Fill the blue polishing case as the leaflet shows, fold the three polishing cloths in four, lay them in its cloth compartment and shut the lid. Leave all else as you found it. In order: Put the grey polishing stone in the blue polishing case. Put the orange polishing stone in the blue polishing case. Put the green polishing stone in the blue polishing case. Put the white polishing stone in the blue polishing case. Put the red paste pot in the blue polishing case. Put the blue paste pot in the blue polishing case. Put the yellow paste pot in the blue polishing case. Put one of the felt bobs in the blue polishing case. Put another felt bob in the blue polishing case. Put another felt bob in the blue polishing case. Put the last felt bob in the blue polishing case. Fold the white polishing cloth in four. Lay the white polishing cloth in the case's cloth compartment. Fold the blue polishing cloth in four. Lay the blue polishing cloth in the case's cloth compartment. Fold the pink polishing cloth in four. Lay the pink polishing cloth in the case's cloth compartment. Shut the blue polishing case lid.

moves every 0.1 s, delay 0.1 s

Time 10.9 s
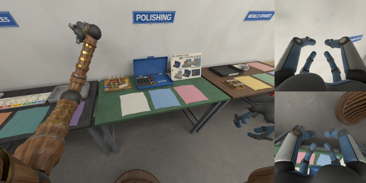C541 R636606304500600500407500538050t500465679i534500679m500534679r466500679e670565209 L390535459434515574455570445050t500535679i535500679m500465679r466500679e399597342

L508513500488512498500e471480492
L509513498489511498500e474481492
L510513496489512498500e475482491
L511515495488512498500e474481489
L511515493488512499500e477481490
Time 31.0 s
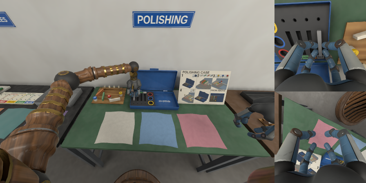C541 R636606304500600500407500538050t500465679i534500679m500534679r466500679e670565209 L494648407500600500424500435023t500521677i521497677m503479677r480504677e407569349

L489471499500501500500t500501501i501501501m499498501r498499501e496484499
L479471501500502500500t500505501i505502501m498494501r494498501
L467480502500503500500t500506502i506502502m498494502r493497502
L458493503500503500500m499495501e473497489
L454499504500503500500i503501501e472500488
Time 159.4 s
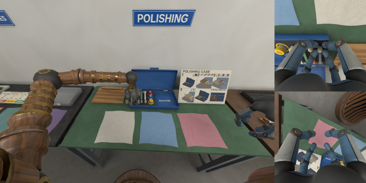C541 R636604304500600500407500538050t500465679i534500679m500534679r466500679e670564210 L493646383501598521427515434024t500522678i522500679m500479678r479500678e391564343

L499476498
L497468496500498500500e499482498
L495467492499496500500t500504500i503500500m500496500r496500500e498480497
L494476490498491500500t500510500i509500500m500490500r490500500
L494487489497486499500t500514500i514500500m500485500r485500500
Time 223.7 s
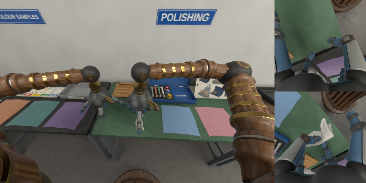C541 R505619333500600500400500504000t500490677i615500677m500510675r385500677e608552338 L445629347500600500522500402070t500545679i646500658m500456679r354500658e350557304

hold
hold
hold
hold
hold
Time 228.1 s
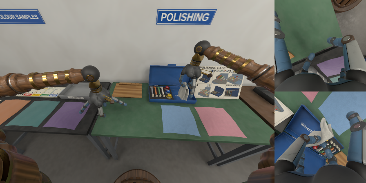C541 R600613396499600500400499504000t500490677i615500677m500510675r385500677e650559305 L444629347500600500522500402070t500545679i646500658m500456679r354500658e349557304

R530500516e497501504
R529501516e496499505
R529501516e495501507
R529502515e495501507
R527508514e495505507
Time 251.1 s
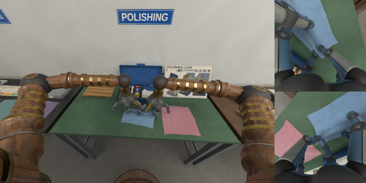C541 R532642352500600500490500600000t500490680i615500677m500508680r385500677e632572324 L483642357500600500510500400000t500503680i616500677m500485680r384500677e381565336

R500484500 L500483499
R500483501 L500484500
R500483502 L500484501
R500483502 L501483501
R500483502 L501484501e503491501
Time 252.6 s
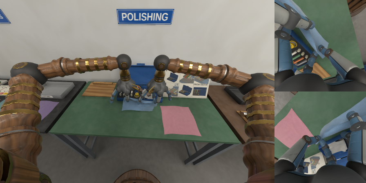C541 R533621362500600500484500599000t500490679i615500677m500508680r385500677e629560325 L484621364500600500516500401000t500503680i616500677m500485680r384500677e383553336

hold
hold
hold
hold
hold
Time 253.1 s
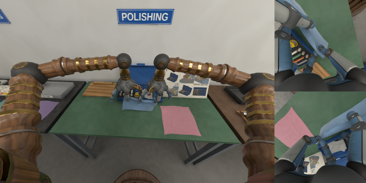C541 R533620362500600500483500599000t500490679i615500677m500508680r385500677e629560326 L484620365500600500516500401000t500503680i616500677m500485680r384500677e383553336

hold
hold
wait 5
R500503498 L500502497
R500507496 L500506495500499500500
R500511495 L500510494
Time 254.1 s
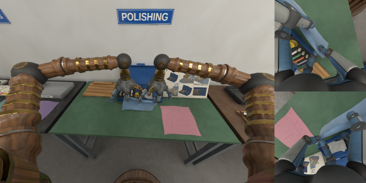C541 R533621362500600500484500599000t500490679i615500677m500508680r385500677e630561325 L484621364500600500516500401000t500503680i616500677m500485680r384500677e383554336

R500513494 L500513493
R500513492 L500514492
R499513492 L499513491
R499512491 L499512490
R500512489 L499511489e500503500
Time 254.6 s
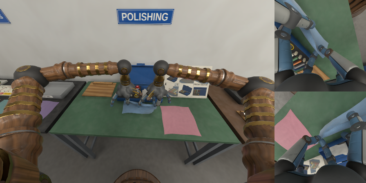C541 R532629359500600500484500599000t500490679i615500677m500508680r385500677e631566325 L483629360500600500517500401000t500503680i616500677m500485680r384500677e382558336

R500511488 L499510489e500504500
R500510488 L500510488e499507500
R499510487 L500510487
R499510487 L499509487
R499510487e501505499 L499510487
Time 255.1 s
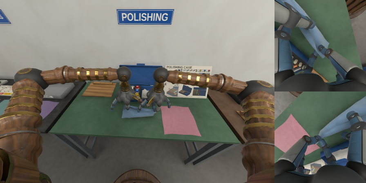C541 R532636352500600500484500599000t500490679i615500677m500508680r385500677e632570324 L483636354500600500517500401000t500503680i616500677m500485680r384500677e381561335

R500509488e502504498 L499510487e501506500
R500509488e502506498 L499510487e501503500
R500510487e502507498 L500509488e500506500
R499510487 L500510487
R499510487 L499510487
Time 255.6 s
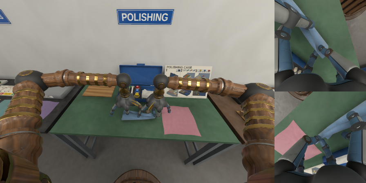C541 R532642345500600500484500599000t500490679i615500677m500508680r385500677e633572323 L483642347500600500517500401000t500503680i616500677m500485680r384500677e380564335

R500510487 L499509487
R500509487 L499510488
R499509488 L499510488
R499510487 L499510487
R499509486 L499509487
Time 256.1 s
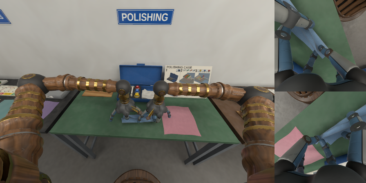C541 R532647339500600500484500599000t500490679i615500677m500508680r385500677e634576322 L483647341500600500517500401000t500503680i616500677m500485680r384500677e379568335

R499508486 L499508486
R499507485 L499506485
R500505485 L500505485e501501501
R500504486e501501499 L500504485e501501501
R499503487 L500503487
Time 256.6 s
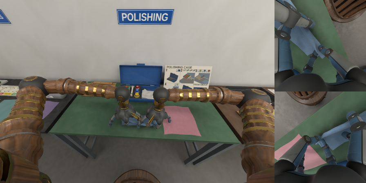C541 R532651332500600500484500599000t500490679i615500677m500508680r385500677e635578321 L482651334500600500517500401000t500503680i616500677m500485680r384500677e379569335

R499502490 L499503490
R500502493 L499503493
R500501496 L500500496
L500499498
hold
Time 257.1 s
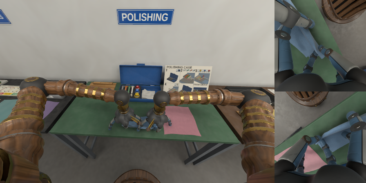C541 R531653328500600500484500599000t500490679i615500677m500508680r385500677e635580321 L482652330500600500517500401000t500503680i616500677m500485680r384500677e379571335

hold
R500499497t500521486i501500500m500469478r499500500 L500499497t500477486i501500500m500532478r499500499
R500498495t500516490i509500496m500477484r490500495 L500499495t500485490i509500496m500526484r491500495
R500498494t500502496i520500489m500495494r480500489 L500498494t500501497i520500489m500510494r480500488
R499498494t500500499i524500485m500501499r478500486 L500498493t500507499i520500488m500506498r473500483
R499499494t500493500i520500486m500508500r484500489 L500498493t500515501i516500489m500499499
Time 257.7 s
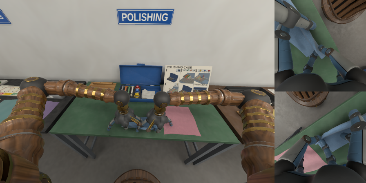C541 R531652326500600500483500599000t500490678i630500670m500509679r371500670e635579321 L482652328500600500517500401000t500506680i630500670m500486679r371500670e379571335

R500499493t500495501i512500490m500506500r487500490 L500498494t500507499i512500491m499501500r488500491
R500498493t500491500m500510500 L499498493t500507498i509500492m499495500
R499497492t500498500m500503500 L499497492t500500498m500497500
R499495490t500494500i505500496m500506500 L500495491t500505500i504500497m500492500
R499492489t500497500i505500496m500503500 L500492489t500502501m500496501
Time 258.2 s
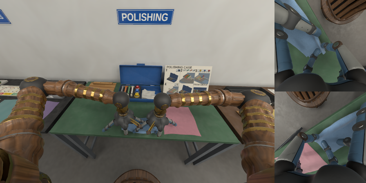C541 R531651323500600500484500599017t500482679i642500661m500518679r355500658e634579321 L482651325500600500517500401012t500517678i642500661m500485678r355500658e379570335

R500487490t500492500m500508500 L499488489t500507500i503500497m500492500
R500483492t500498500i500500499m500503500e500496501 L499484492t500502500m500497500e501488501
R500479495t500494500m500507500e501487501 L500479495t500507500m500492500
R501476497500500500500t500497500i502500498m500504500e500480501 L499477497t500502500m500497500
R506477498t500492500i503500497m500508500 L492482501t500507500m500492500
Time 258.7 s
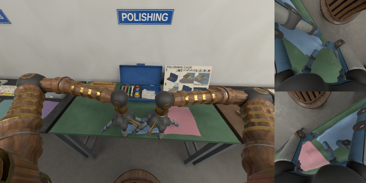C541 R531642319500600500484500599032t500474679i642500661m500525678r354500658e635573322 L482642321500600500517500401029t500525679i646500657m500476679r355500658e379564334

R511479499t500489500i503500497m500512501 L484488505t500511500m500489500
R511480503500496500500t500485500i503500497m500516501 L475487509t500516500m500484500
R509484507500492500500t500488500i503500497m500513500 L469485511t500517500m500482500
R505489508500488500500i503500497m500508500 L467485513t500513500m500486500e468490471
R502495506500485499500 L467487515
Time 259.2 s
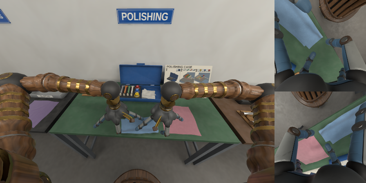C541 R536631322499600501472499596068t500456679i640500663m500543679r354500658e640568317 L468633326501600500516500401071t500546679i646500657m500455678r355500658e364559322

R501498507500484499500i503500497 L468490518
R500498507500484500500i503500497 L469493521
R499497508500484500500 L470494523
R499498508500484500500 L471495523
R499498508500485500500 L473496522
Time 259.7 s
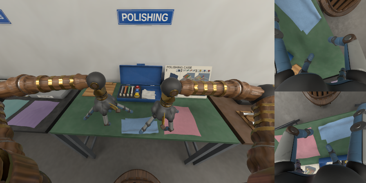C541 R536631326500600500446500584070t500455679i637500665m500544679r354500658e639569318 L452630337501600499516499401077t500549679i646500657m500452678r355500658e351560307

R499498509501485500500i506500495 L476497520e492497487
R499498509501484500500 L482498515
R500498509500484499500 L488498510
R500498509500484499500i505500496e498497503 L494498505
R499499509501484500500i505500496
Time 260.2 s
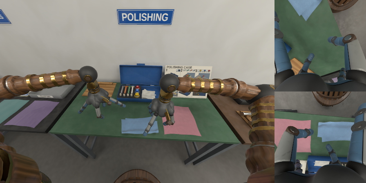C541 R536630331500600500423500564070t500455679i639500663m500545679r354500658e638569319 L441628346501600499517499401078t500549679i646500657m500452678r355500658e347559301

R499499508501484500500i505500496
R499498508500484500500i504500496
R499498509500484500500
R499498509500485500500
R499498509501485500500
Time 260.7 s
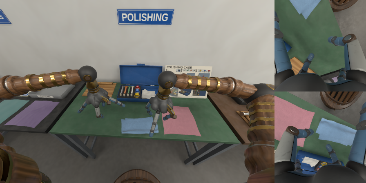C541 R535629337500600500407500536070t500455679i645500658m500545679r354500658e637570321 L441629346500600500517500401078t500549679i646500657m500452678r355500658e347559302

R499498508501484500500
R500498507500485500500
R500498507500488500500e498500502
R499499506501491500500e498499502
R499499503501493500500e500500501
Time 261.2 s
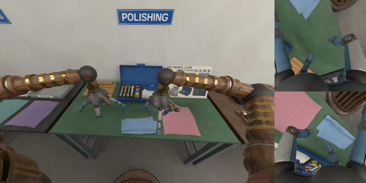C541 R534628342500600500400500508070t500455679i646500658m500545679r354500658e635570322 L441628346500600500517500401078t500549679i646500657m500452678r355500658e347559301

R500499501500496500500
hold
hold
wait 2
L501499499
L502499499
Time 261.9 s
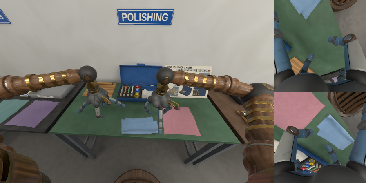C541 R534628342500600500400500505070t500455679i646500658m500545679r354500658e635570322 L441628346500600500517500401078t500549679i646500657m500452678r355500658e347559302

hold
hold
hold
R502502500500502499500 L506501501502500500500
R503505501500504498500 L513503504503500501500
R504508503499505496500 L520505507503500501500
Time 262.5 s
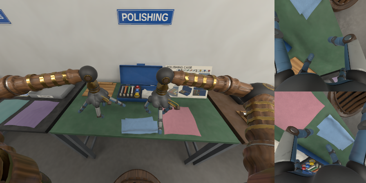C541 R534629343501600500400501507070t500455679i646500658m500545679r354500658e635570322 L444629347500600502517502401078t500549679i646500657m500452678r355500658e349559305

R504510504499507495500 L524507509504500501500
R504510504500507495500 L525508509505500501500
R505510503500507494500 L525508508505500501500
R504510503499508494500e491495507 L526507508505500500500e521500523
R504510503499508495500e491486507 L526507509505500500500e521500522
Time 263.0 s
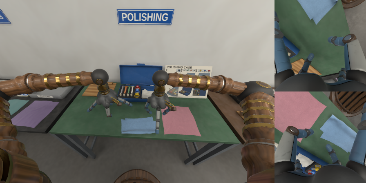C541 R537635345511599497403511520070t500455679i646500658m500545679r354500658e630569326 L456633352498600509517509402078t500549679i646500657m500452678r355500658e359560317

R504510503499507495500e492484506 L525507509505500500500
R503510502500506495500e492487506 L525508509505500500500
R502512501e494498504 L524509508505500501500
R502515501e499506501 L524510507505501501500
R501516500 L522514505
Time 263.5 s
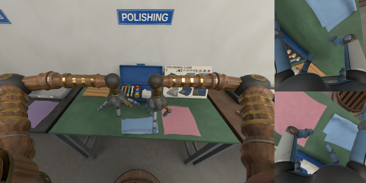C541 R539642347518598495406519530070t500455679i646500658m500545679r354500658e627565328 L470639358496598517517518403078t500549679i646500657m500452678r355500658e372562329

R501516499500500500500 L519519502
R500514499 L513520499
R499513498 L508520498
R499510498 L504516499
R500507499 L502511499
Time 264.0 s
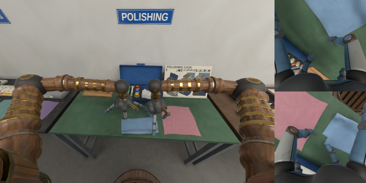C541 R538650347518598495406519530070t500455679i646500658m500545679r354500658e626569328 L478649359496598519516519403078t500549679i646500657m500452678r355500658e378569334

L500505499
hold
hold
R500500499
hold
hold
